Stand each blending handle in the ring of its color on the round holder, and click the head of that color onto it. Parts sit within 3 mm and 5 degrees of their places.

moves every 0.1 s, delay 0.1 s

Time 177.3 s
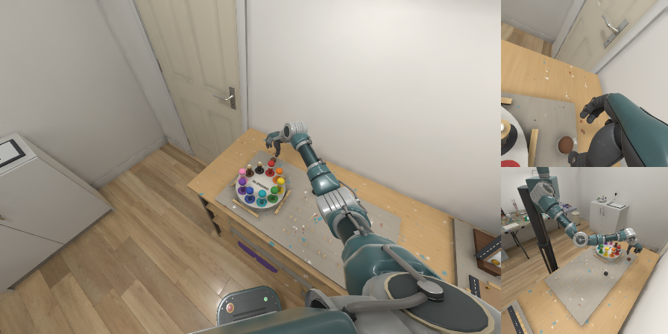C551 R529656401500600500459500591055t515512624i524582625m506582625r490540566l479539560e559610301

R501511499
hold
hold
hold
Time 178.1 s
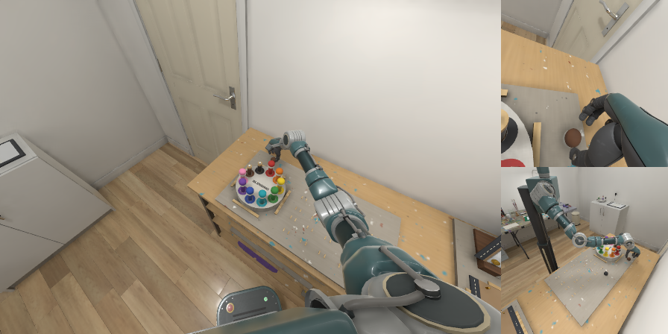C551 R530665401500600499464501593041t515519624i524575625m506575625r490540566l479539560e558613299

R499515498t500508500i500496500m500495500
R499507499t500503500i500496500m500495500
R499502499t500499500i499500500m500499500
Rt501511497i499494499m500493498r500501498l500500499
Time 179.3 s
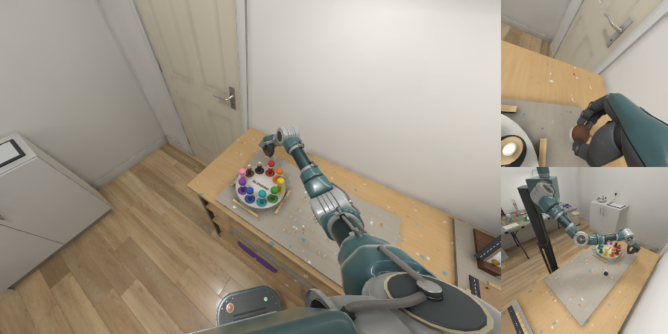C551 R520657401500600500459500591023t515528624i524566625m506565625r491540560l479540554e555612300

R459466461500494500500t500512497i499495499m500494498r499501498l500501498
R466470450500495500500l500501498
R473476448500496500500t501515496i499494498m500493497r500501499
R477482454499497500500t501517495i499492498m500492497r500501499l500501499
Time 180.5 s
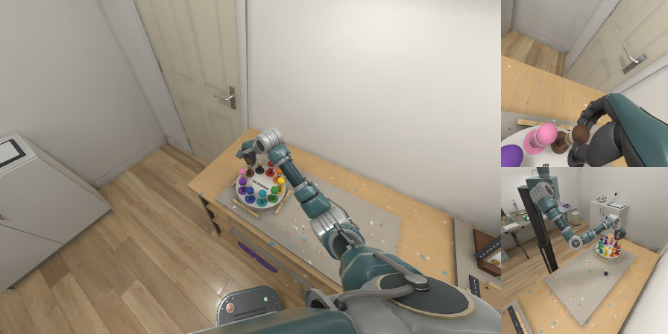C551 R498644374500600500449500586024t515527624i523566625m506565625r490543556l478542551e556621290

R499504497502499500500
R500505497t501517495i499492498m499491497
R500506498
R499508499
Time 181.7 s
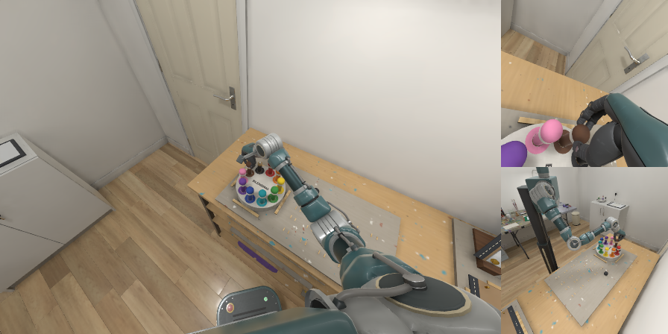C551 R498648374500600502448498586022t515528624i524565625m506565625r489543556l478542551e556622289

Rt501518495i498492498m500491497r500501500
Rt501513497i499494499m500493498
Rt501512497m500494498
R499499499t501511497i500495498
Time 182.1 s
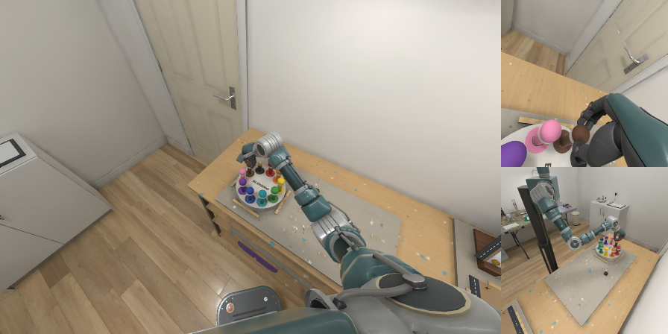C551 R498647374500600502448499586023t515527624i523566625m506565625r490543556l478542551e557622288

R499500499t500507499i500497499m500496499
R499502499t500502500i500499500m500499500
R499503499t500499500i499501500m500501500
Ri499502500m500501500
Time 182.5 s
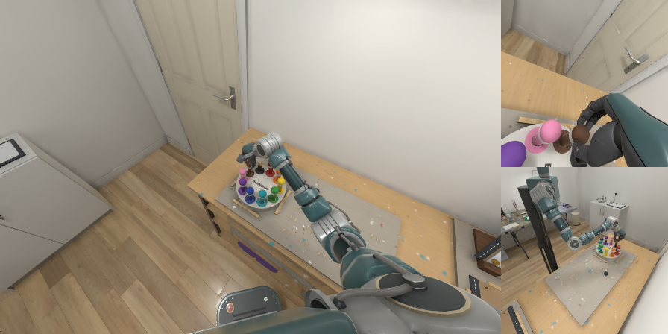C551 R498648374500600502448499586026t515526625i524566626m506566626r490543556l478542551e557622288

R499497498t500499500i500502500m500502500
R500485498t500498500i500503500m500503500
R506474497t500494500i500506500m500507500r500499502l500499501
R519467494t500489500i500511500m500511500r500498505l500500503
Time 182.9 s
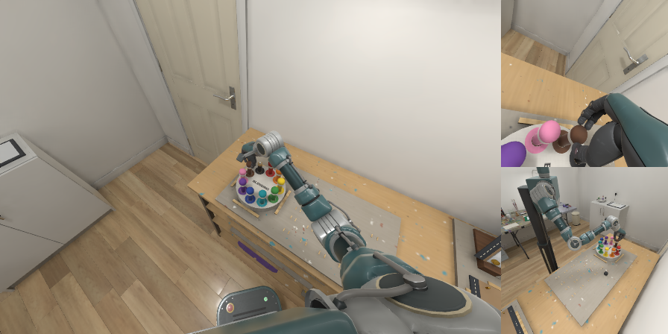C551 R499644374500600502448498586030t515524625i523569625m506569626r490543556l478542551e557622288

R535471489t500489500i500511500m500512500r500499504l500499503
R550485484r500497504l501498506
R560500481499500500500r500498504
R563508481l500500503
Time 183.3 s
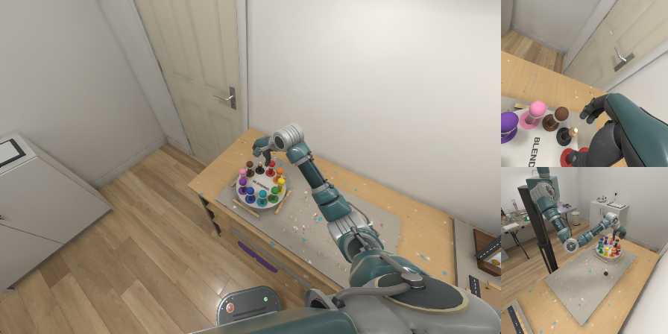C551 R515635369500600502448498586054t515513625i523581625m506582626r490540562l478540556e567619286

R562509481499500500500r500500502l500500502
R561509481r500500502
R562509481e536490465
R563509481499500500500r500501501e532488465
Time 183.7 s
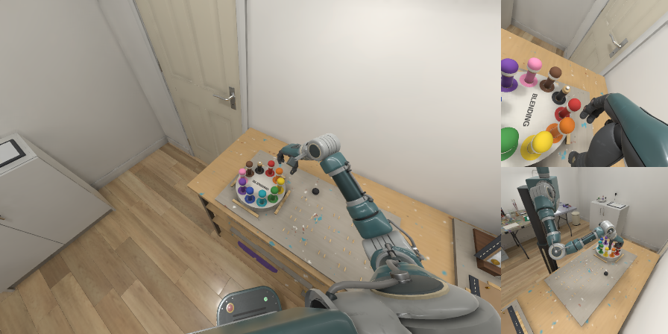C551 R540639362500600501448499586055t515512625i523581625m506582626r490539565l478539559e585617273

R562511481r500501501
R561515482
R554523484
R540533488
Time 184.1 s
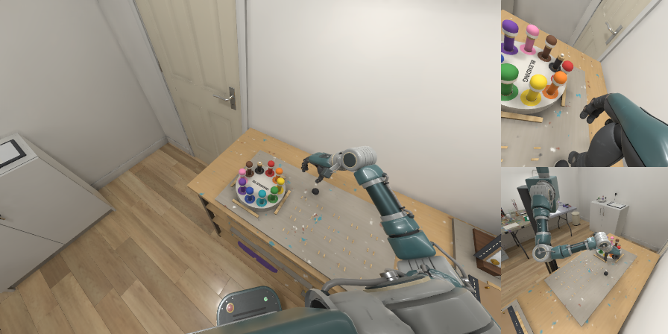C551 R566644355500600501448499585055t515512625i523581625m506582626r490540566l478539559e597612258

R523539492
R510534495
R502524497
R499511499
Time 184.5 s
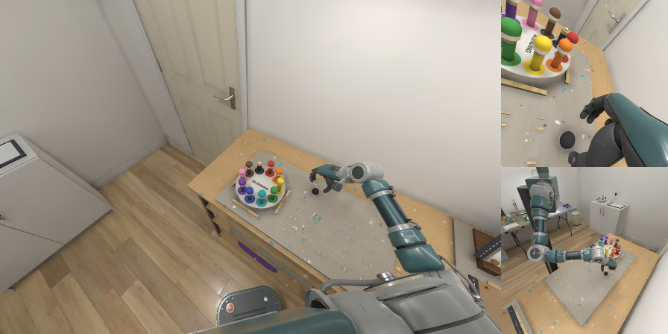C551 R575659352500600501448499586055t515512625i523581625m506582626r490540566l478539559e598613251

R499503499
hold
R499499499499500500500
R499499499
hold
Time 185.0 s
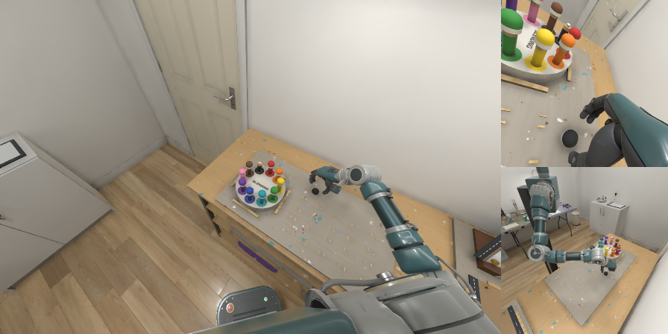C551 R575661352500600500448500586055t515512625i523581625m506582626r490540566l478539559e597614251

R499502498t500504500i500496500m501495500
R498511499t500510500i500491500m501490500
R498520500t500512500i500488500m500487500
R498524500t500511500i500488500m500487500
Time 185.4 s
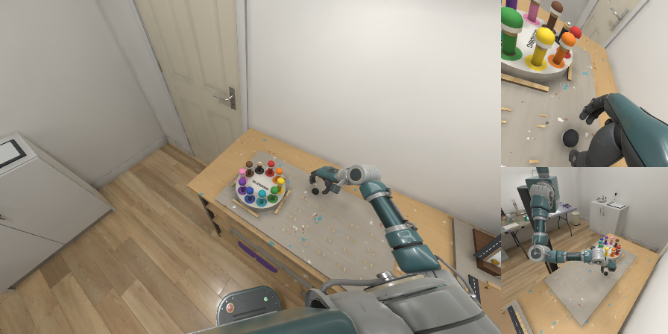C551 R575664352500600500448500586042t515518625i523575625m507575626r490540566l478539559e596615252

R499520499t500509500i500495500m500494499
R499513499t500504500i500495500m500496499
R499506499t500501499i500499499m500498499
Rt501512496i499493498m500492497r500500498l501500499
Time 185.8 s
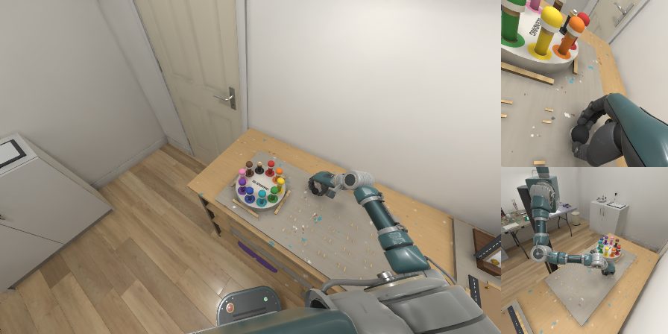C551 R575671353500600500448500586025t515526625i524566626m506566625r490540566l478539559e594617252

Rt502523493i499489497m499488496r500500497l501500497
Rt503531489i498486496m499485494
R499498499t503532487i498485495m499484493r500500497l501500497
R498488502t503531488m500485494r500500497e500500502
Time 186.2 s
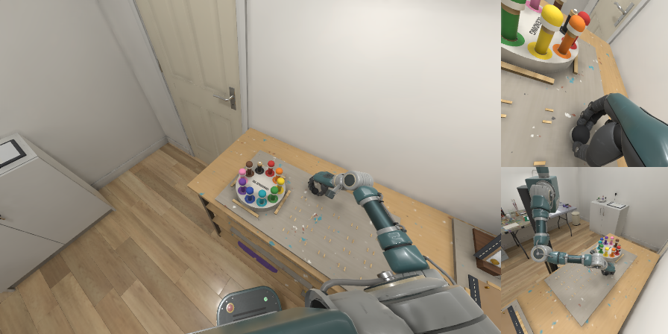C551 R575671353500600500448500586022t515527624i524564625m506564625r490540563l479539557e594617252

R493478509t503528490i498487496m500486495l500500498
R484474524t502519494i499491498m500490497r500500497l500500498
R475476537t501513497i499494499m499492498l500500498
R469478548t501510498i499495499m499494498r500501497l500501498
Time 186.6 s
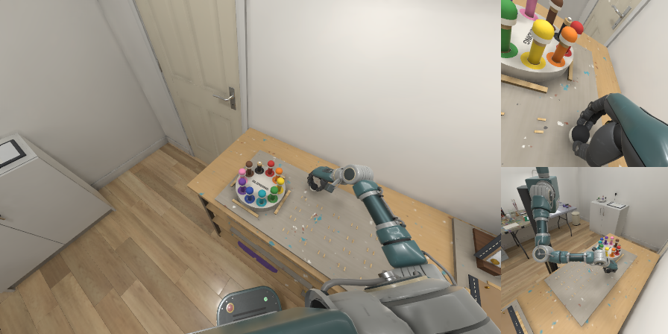C551 R572664357500600500448500586022t515528624i524565625m507565625r490540560l479540554e593616257

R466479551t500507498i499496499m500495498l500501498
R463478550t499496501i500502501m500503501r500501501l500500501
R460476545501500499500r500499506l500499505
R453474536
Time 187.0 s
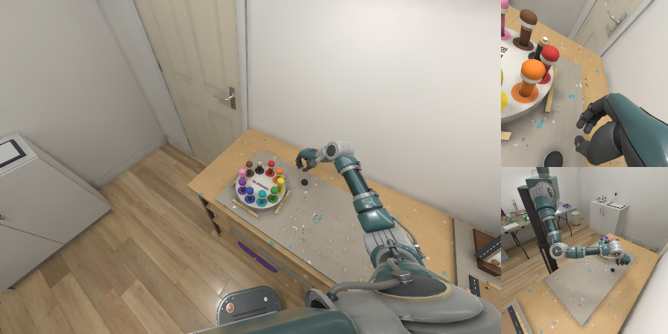C551 R559656377500600499448501586012t515534623i523561625m506561624r490541558l478540552e584615278

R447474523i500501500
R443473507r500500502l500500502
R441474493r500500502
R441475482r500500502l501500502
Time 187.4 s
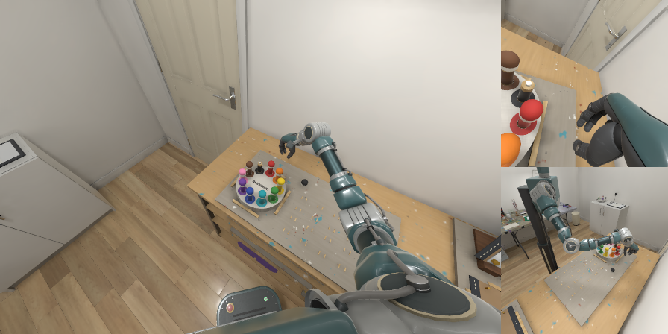C551 R539646388500600499448501586020t515529624i523564626m506564625r490540564l478539558e572613291

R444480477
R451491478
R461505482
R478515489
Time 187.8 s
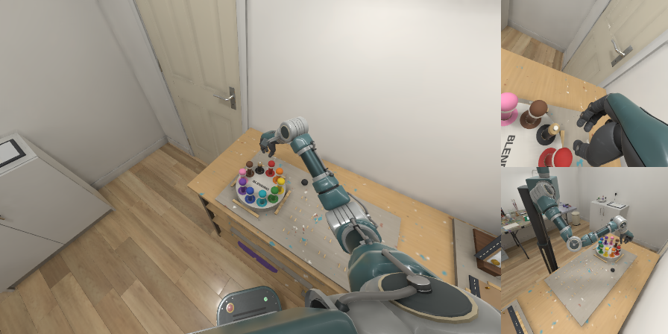C551 R516638381501600500448500586020t515529624i523564626m506564625r490540566l479539559e565616292

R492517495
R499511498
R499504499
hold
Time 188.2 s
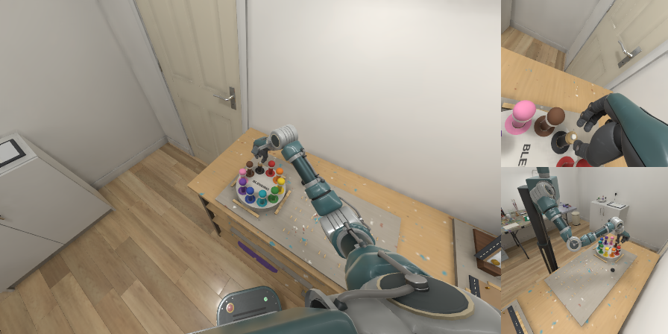C551 R511644378500600500448500586020t515529624i523564626m506564625r490540566l479539559e562619290

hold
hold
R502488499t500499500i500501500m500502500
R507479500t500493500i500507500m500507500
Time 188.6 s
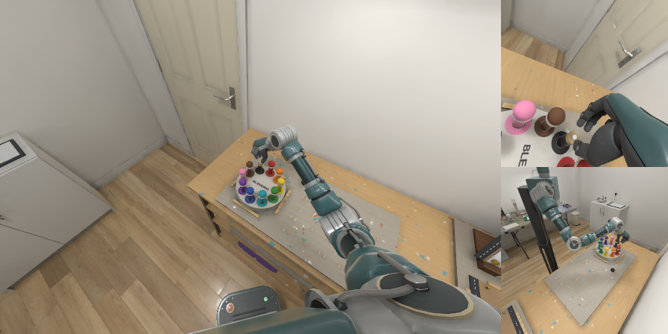C551 R510644378500600500448500586020t515529624i523564626m506564625r490540566l479539559e562619290

R523481505t500488500i500512500m500512500e509493503
R539494509t501485500i500516500m500515500
R552508511
R558517508t500494500
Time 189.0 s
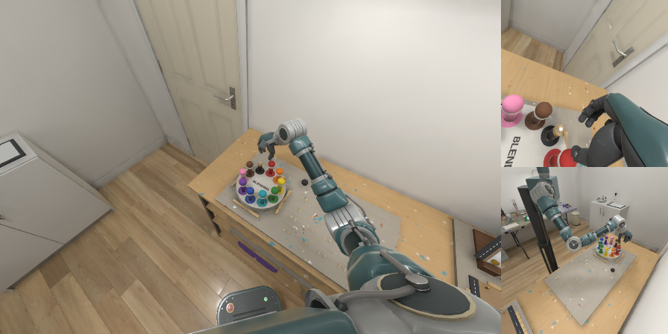C551 R519639381500600500448500586043t515518624i524576626m506576625r490540566l479539559e566617291

R559521497
R557522484501501500500
R553521471
R548520463
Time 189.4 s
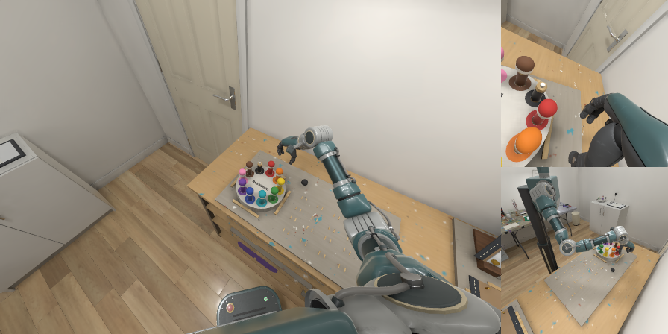C551 R546648379500600500449500586055t515512624i524582626m506581625r490540566l479539559e582616279

R541519463500500500500
R533520468
R521520480
R509519490
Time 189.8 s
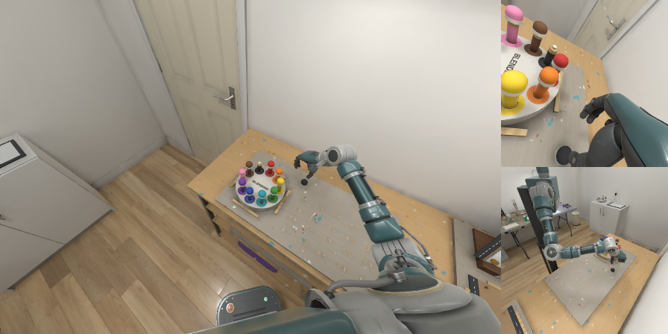C551 R561655367500600501449499586055t515512624i524582626m506581625r490540566l479539559e590616267

R502512497
R499505498
hold
hold
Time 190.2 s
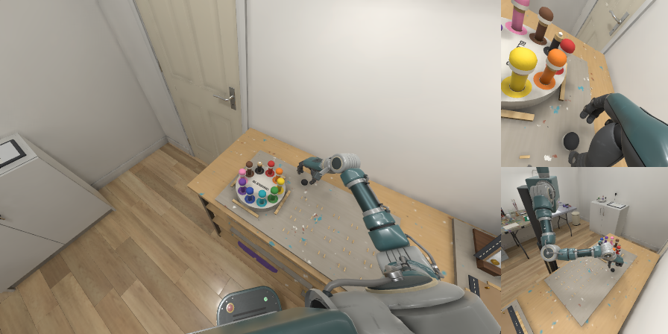C551 R564660365500600501449499586055t515512624i524582626m506581625r490540566l479539559e590617264

R501510500t500504500i500497500m500497500
R503520501t500509500i500492500m500492500
R502525501t500512500i500488500m500488500
R501522500t500511500i500488500m500488500
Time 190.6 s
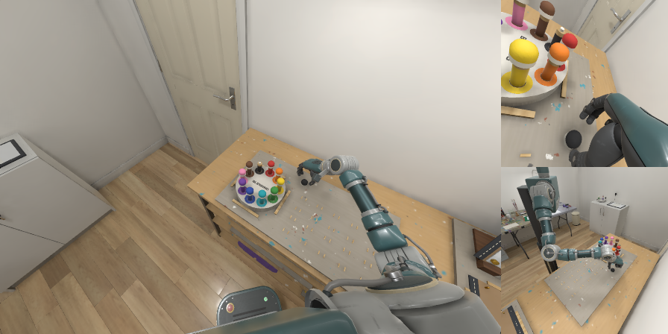C551 R564664365500600500449500586048t515516624i524579626m506578625r490540566l479539559e589618264

R500516499t500510500i500494500m500495500
R500508499t500503500i500494500m500495500
R499502499
Rt501512497i499492498m500493498r500501499l500500499
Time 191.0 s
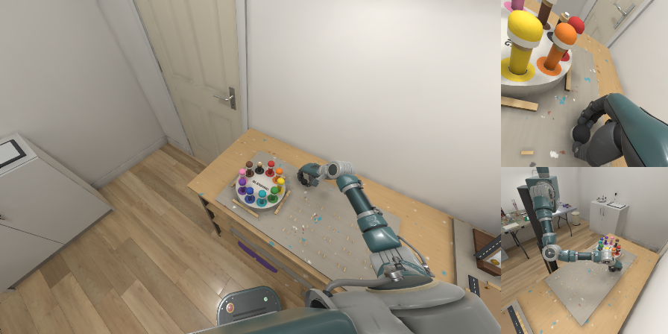C551 R565671365500600501449499586026t515527625i524568626m506568626r490540566l479539559e587619264

Rt503527491i498487496m500488495r500500497l500500497
R499499498t504532487i498485494m500486493
R498490499t503529489i498487495m500487494r500500497l501500497
R494479503t503527490i498486496m499486495r500500497
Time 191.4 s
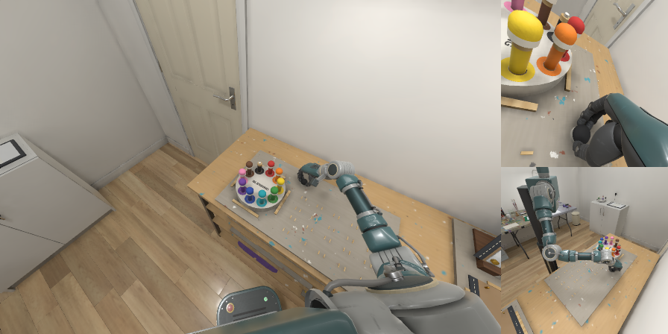C551 R565671366500600501449499586022t515528624i524565625m506565625r490540563l479539557e587619264

R483470513t502525491i498486496m499487496r500500497l501501498
R471468523t502523492i498487496m500488496r500500497l500500498e486499528
R462467530t502519494i499489496m500490496r500500497l500500498
R457467532t501515496i499491498m500492498r500501497l500500498
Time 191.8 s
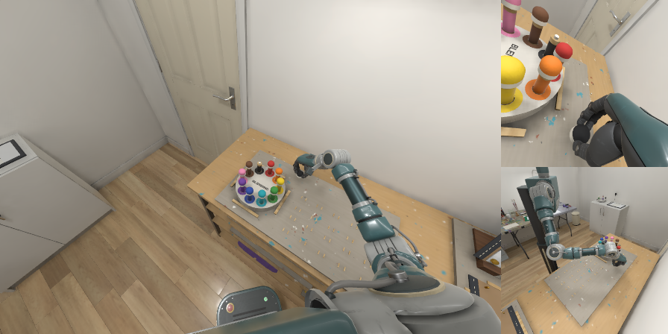C551 R557660372500600500449500586022t515528624i524565626m506565625r491540559l479540554e585618270

R454465528t501513497i499493498m500493498l500501498
R451464521t501512497m500494498
R449463510t500510497i499495498m500495498r499501499l500501499
R447464501t500510498l500501499
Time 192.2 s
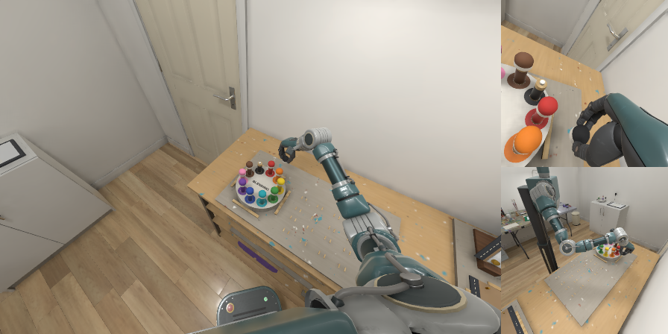C551 R535644383500600500449500586023t515527624i524565625m506565625r490541557l479541552e573616287

R446467492t501512497r499502499
R447474487t501517495i498492498m500493497
R456495487t502520494i498491498m500492497
R468517490t502521494i498490498m500491497
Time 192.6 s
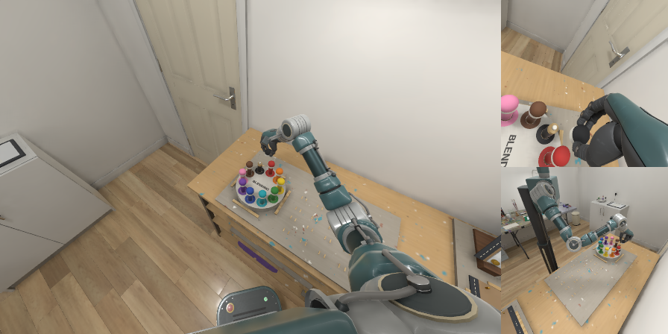C551 R517634380500600501449500586023t515527624i524565625m506565625r490542556l478542551e566616292

R483527494
R493524497t501519494
R499513499t501517495i499491497m500491497
Rt501515496i499492497m500492497
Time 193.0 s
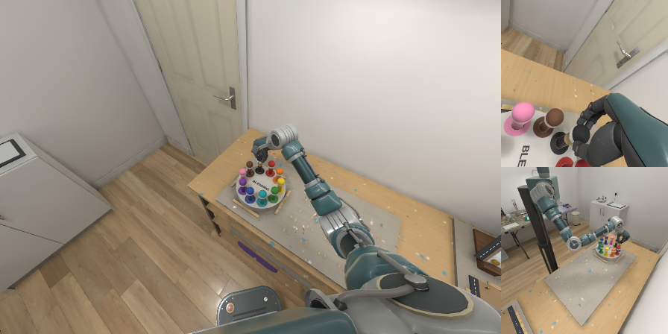C551 R511644378500600500449500586023t515528624i524565626m506565625r490543556l478542551e562619290

Rt501513497i499493498m500493498
Rt501512497m499494498
R499500498501500500500
R499501497504500498500m500494498
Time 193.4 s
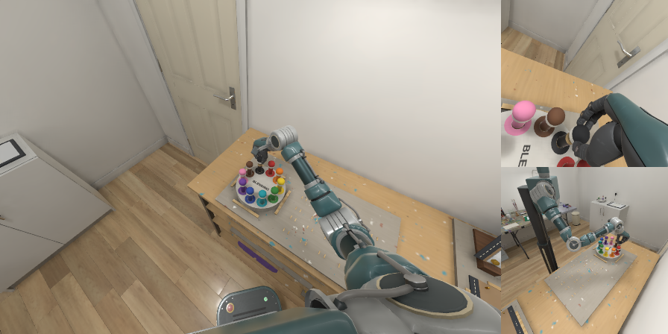C551 R510644378500600500449500586023t515527624i524565626m506565625r490543556l478542551e562620289

R498503497507500495500
R498505497506500496500i499494498
R499507498t501512497
R500508499
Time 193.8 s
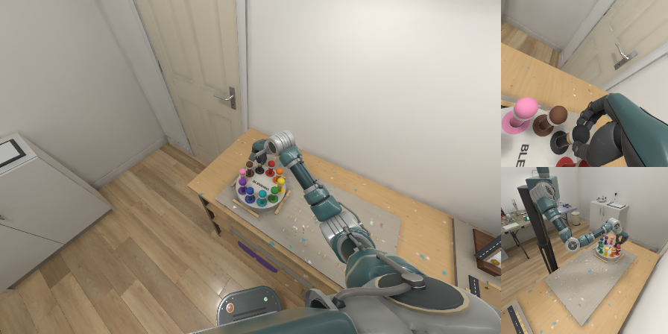C551 R510646378504600507449496586023t515527624i524565625m506565625r490543556l478542551e562621287

R499508499t501513497
R499510498t501514496i499493498
R499512498t501515496m500493498
R499511498
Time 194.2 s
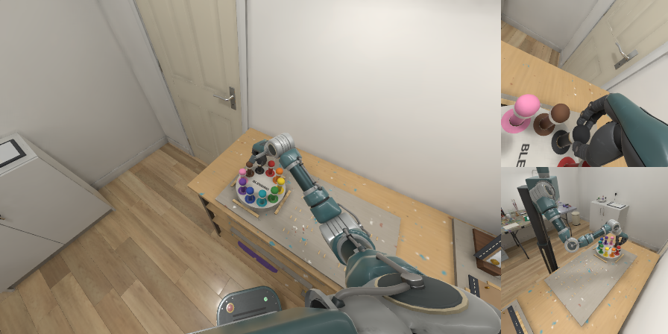C551 R510648379504600508449495586023t515527624i524565625m506565625r490543556l478542551e562622287

R499508498t502518495i498492498m500492497
R499501498t503520494i498490498m499491497
R499495498i498490497
R499494498t503521494m500490497
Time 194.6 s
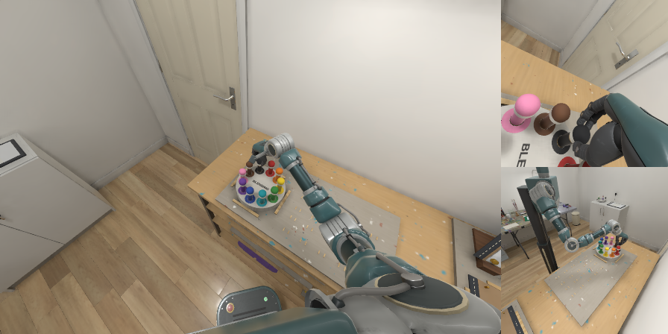C551 R510648379504600508449496586023t515528624i524565626m506565625r490543556l478542551e562622287

Rt502519495m500491497
hold
Rt501516495i499492497m500492497
Rt501515496i499493498m500493498
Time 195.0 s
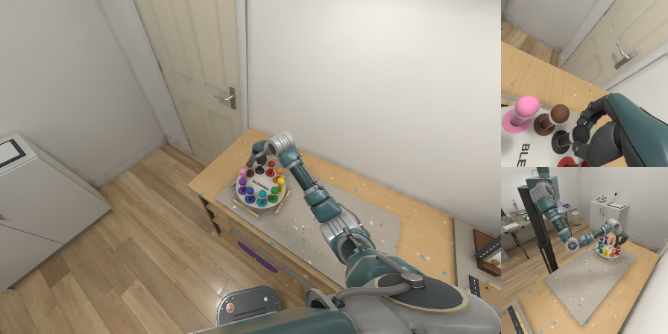C551 R510647378504600507449496586023t515527624i524565625m506565625r490543556l478542551e562621287

Rt501510498i499495499m500496499
R499501499t500503500i499499500m500499500
R499503499t500499500i499500500m500500499
Rt500499500i500501500m500501500
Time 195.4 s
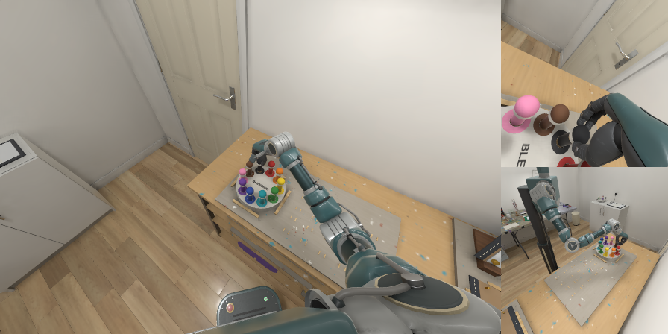C551 R510647378504600507449496586025t515526625i524566626m506566626r490543556l478542551e562621286

R500498499t500499500i500502500m500502500
R500487499t500498500i500503500m500503500
R500474499t500495500i500506500m500506500r500499502l500499501
R499460499t500490500i500511500m500511500r500499504l500499503
